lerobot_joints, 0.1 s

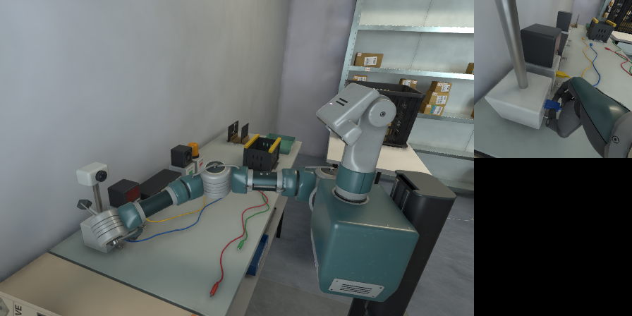R joints 89 0 -103 49 -123 105 -19, 703 -61 39, 46 -16 -87, -26 -96 5, 5, tips 16 32 106, 18 61 109, 6 45 63, -10 43 56, -22 41 51. Torso joints 656. Base. Camera 252 549 630, 12 -91 -39, -99 -15 5
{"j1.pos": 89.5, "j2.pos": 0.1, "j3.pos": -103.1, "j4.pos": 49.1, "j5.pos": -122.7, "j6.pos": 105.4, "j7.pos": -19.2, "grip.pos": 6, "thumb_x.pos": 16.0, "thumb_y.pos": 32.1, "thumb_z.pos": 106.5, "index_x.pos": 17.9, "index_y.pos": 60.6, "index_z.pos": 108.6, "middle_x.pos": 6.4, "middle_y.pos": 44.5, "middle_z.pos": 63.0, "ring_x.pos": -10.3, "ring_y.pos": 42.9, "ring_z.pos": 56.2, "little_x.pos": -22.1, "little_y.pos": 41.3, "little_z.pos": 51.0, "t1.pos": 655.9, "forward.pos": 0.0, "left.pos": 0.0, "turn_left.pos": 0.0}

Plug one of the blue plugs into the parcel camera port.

{"j1.pos": 89.4, "j2.pos": -0.1, "j3.pos": -103.2, "j4.pos": 48.5, "j5.pos": -122.7, "j6.pos": 105.3, "j7.pos": -19.5, "grip.pos": 0, "thumb_x.pos": 19.8, "thumb_y.pos": 52.1, "thumb_z.pos": 95.7, "index_x.pos": 23.2, "index_y.pos": 39.1, "index_z.pos": 94.0, "middle_x.pos": 6.4, "middle_y.pos": 44.5, "middle_z.pos": 62.9, "ring_x.pos": -10.6, "ring_y.pos": 42.3, "ring_z.pos": 56.7, "little_x.pos": -21.8, "little_y.pos": 41.3, "little_z.pos": 50.9, "t1.pos": 655.8, "forward.pos": 0.0, "left.pos": 0.0, "turn_left.pos": 0.0}
